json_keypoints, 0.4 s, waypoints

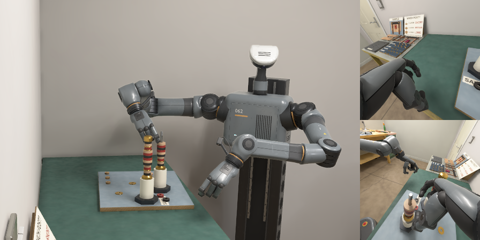R 539 -276 216, -30 30 -91, 80 60 -7, 24, tips 17 18 108, 26 72 109, 6 45 66, -13 41 59. L 670 -1 90, -8 -42 -90, -100 5 7, 23, tips 17 -19 108, 26 -73 109, 6 -44 75, -13 -40 66. Camera 2174 550 648, -90 -40 -18, -41 91 4
{"right": {"points": [575.7, -311.5, 324.8, 522.0, -288.9, 217.7, 556.6, -262.7, 214.7], "thumb": [17.0, 18.5, 108.0], "index": [26.3, 72.5, 109.2], "middle": [5.6, 44.5, 66.2], "ring": [-13.4, 41.5, 59.0]}, "left": {"points": [679.9, 49.5, 198.9, 648.3, 0.3, 91.8, 691.4, -1.8, 88.8], "thumb": [17.2, -18.8, 107.6], "index": [26.4, -73.1, 109.2], "middle": [5.6, -44.0, 74.6], "ring": [-13.1, -40.3, 66.3]}}

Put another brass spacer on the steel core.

{"right": {"points": [646.8, -385.1, 209.1, 594.0, -358.4, 102.5, 629.6, -334.5, 99.5], "thumb": [17.1, 19.1, 108.1], "index": [26.1, 72.9, 109.1], "middle": [5.6, 43.4, 74.8], "ring": [-13.3, 39.8, 65.9]}, "left": {"points": [680.1, 49.4, 198.7, 648.5, 0.3, 91.7, 691.4, -1.9, 88.7], "thumb": [17.2, -19.0, 107.5], "index": [26.0, -72.5, 109.1], "middle": [5.6, -44.1, 73.8], "ring": [-13.3, -40.5, 65.6]}}
